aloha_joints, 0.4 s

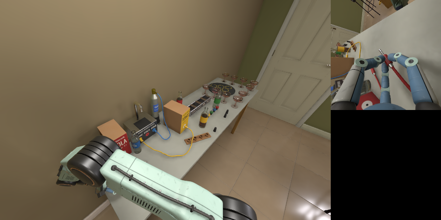R joints -32 64 73 -25 91 -14, 394 146 63, -41 -71 -57, 29 49 -82, 11, tips 0 -11 146, 14 6 146, -13 5 146. Torso joints 306. Base. Head -38 38. Camera 38 157 771, 62 -49 -62, -62 -79 0
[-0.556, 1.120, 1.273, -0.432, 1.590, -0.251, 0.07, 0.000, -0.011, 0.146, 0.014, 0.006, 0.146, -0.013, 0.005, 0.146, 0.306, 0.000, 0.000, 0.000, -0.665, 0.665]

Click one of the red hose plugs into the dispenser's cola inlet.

[-0.564, 1.075, 1.329, -0.436, 1.549, -0.291, 0.00, 0.000, -0.006, 0.144, 0.004, 0.002, 0.141, -0.002, 0.001, 0.141, 0.306, 0.000, 0.000, 0.000, -0.664, 0.664]
